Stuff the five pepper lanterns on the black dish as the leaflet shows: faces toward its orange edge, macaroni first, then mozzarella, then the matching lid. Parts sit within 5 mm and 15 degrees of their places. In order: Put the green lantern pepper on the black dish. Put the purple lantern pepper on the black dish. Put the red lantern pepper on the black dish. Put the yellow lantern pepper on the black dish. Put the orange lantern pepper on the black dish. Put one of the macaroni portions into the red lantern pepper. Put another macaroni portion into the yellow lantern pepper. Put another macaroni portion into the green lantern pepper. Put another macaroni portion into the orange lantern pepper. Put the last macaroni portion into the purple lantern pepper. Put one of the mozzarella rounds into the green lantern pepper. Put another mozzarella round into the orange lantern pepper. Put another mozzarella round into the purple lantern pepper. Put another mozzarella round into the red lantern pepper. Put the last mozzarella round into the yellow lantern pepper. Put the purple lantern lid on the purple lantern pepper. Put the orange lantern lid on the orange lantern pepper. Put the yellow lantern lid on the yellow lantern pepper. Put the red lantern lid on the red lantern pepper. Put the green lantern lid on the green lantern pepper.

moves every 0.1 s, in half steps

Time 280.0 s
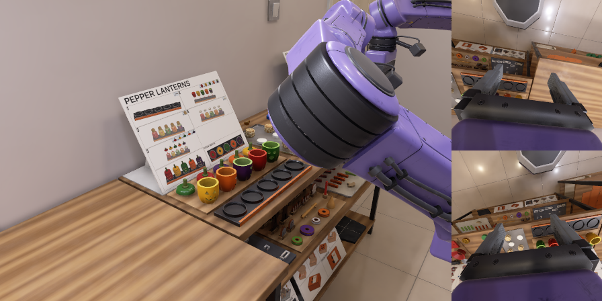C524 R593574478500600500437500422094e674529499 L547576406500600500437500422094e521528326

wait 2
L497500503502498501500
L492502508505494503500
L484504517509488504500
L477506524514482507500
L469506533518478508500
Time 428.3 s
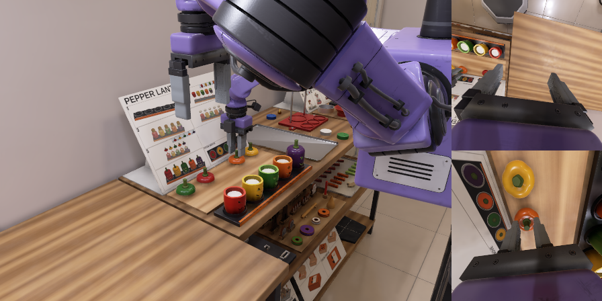C524 R502629515501600500578499438029e577539530 L486553400500600500439500421094e510508320

hold
hold
hold
hold
R500500500500500500479
hold
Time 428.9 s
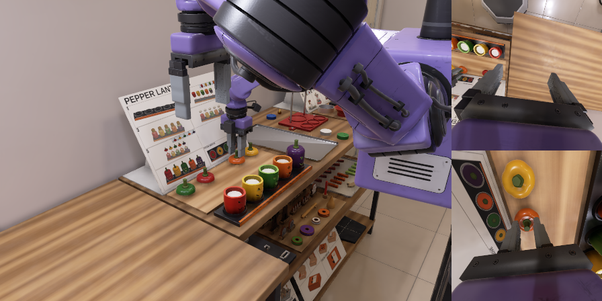C524 R502629515500600500578500438018e577540530 L487553400500600500439500421094e510509320

hold
hold
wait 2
R500478500
R501452498
R507414494
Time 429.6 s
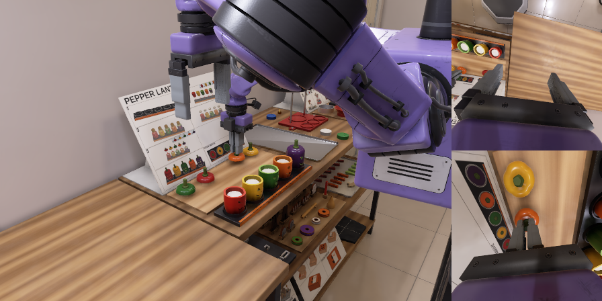C524 R502626515500600500578500438010e578539530 L486553400500600500439500421094e510509320

R519390485e534442512
R548400463e550442518
R577426439e562452523
R603460418
R617482408
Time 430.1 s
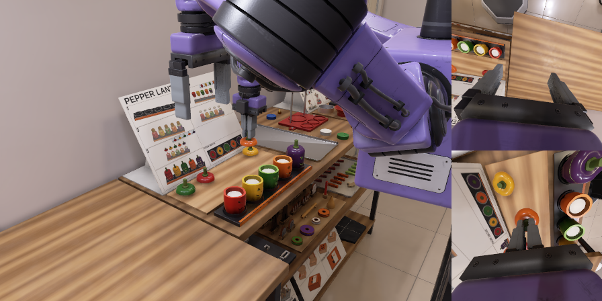C524 R514610506499600500578501438010e587529534 L487553400500600500439500421094e510509320

R620494403e558476518
R618500406
R601500418
R581500436
R552500460
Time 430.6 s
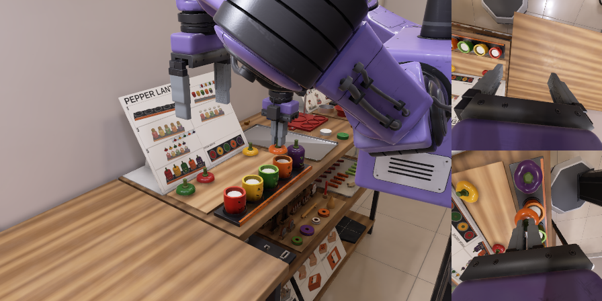C524 R534610490500600500578500438010e597524536 L487553400500600500439500421094e510508320

hold
hold
hold
hold
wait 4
R500512500
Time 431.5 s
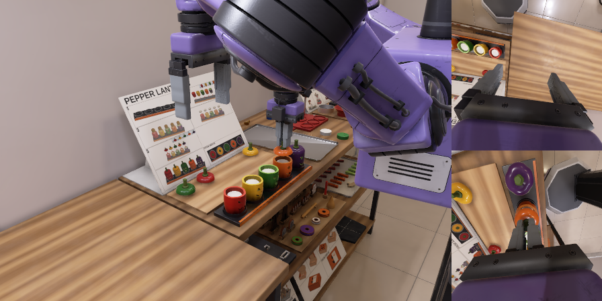C524 R536610488500600500578500438010e597523536 L487553400500600500439500421094e510508320

R502522500
R502532500
R502530500
R500524500
R500516500
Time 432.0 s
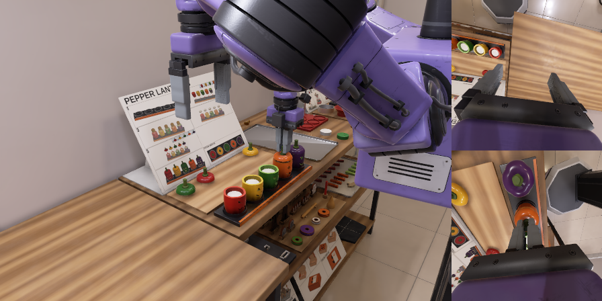C524 R536615488500600500578499438010e596525536 L486553400500600500439500421094e510508320

Re501510504
R500504500500500502520
hold
hold
R500500500500500500500
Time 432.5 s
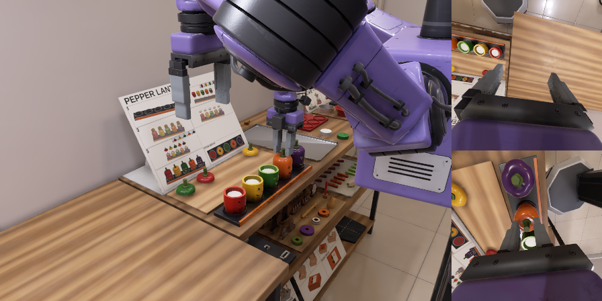C524 R536616488500600500578500438030e596527537 L487553400500600500439500421094e510508320

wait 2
R500476500
R498456507
R481448538
R462458576e526496506
R442476612e518510508
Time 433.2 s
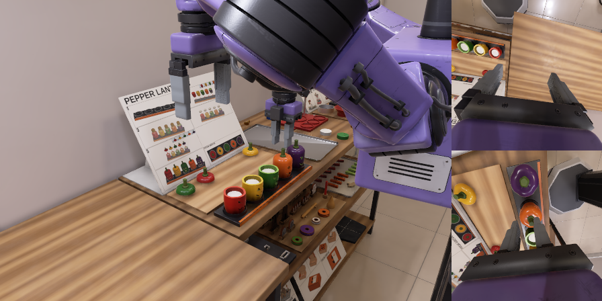C524 R534609492500600500578500438030e599524537 L487553400500600500439500421094e510509320

R432490631e508522508
R428500640e495524505
R428508640e484524502
R433524633e473534501
R440544619
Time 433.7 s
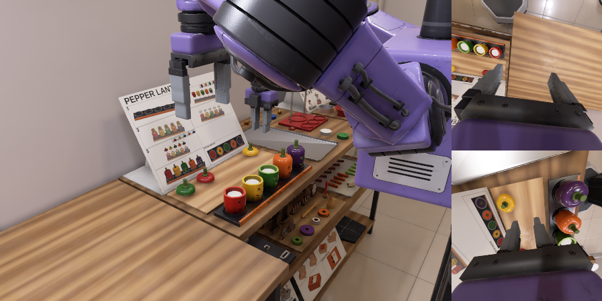C524 R521609518500600499578499438030e598529538 L487553400500600500439500421094e510509320

R455560590
R471566557
R487550528
hold
hold
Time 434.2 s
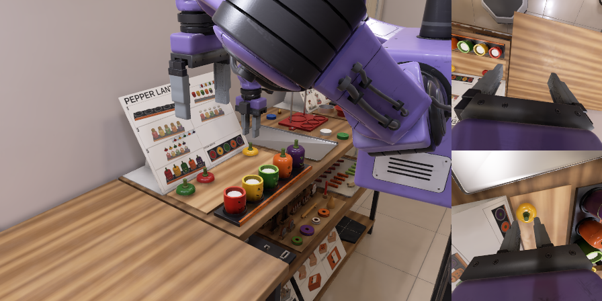C524 R514619530500600499578499438030e593535537 L486553400500600500439500421094e510509320

hold
hold
R500502500500502500500
hold
R500500500
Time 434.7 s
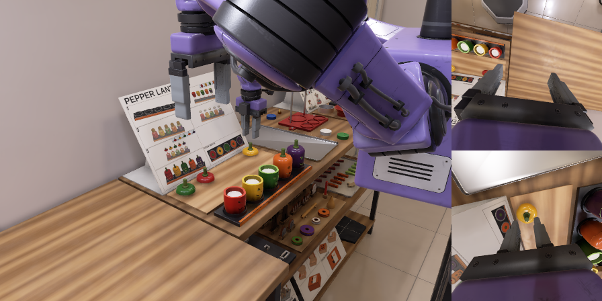C524 R514620530500600500578500437030e593535537 L486553400500600500439500421094e510509320

hold
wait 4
R500518500
R500536500500498500500
R500552500
R500552500
